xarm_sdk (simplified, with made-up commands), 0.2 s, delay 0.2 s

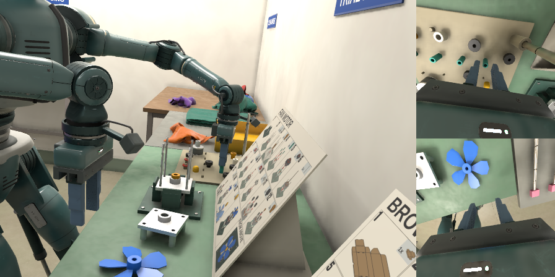R 361 -300 125, 1 1 -100, 1 -100 -1, 43. L 534 277 51, 0 0 -100, 0 -100 0, 27. Base. Camera 613 -819 421, -12 96 -27, 98 15 11
right.set_servo_cartesian([360.9, -300.1, 124.8, -179.6, -0.4, 0.4])
right.set_gripper_position(335)
left.set_servo_cartesian([533.7, 276.7, 51.1, 179.8, 0.0, -0.2])
left.set_gripper_position(207)
base.move(0.0, 0.0, 0.0)

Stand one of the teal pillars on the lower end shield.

right.set_servo_cartesian([360.8, -300.1, 124.9, -179.6, -0.4, 0.4])
left.set_servo_cartesian([533.7, 277.0, 39.8, 180.2, 0.0, -0.7])
base.move(-0.2, 0.2, 0.0)
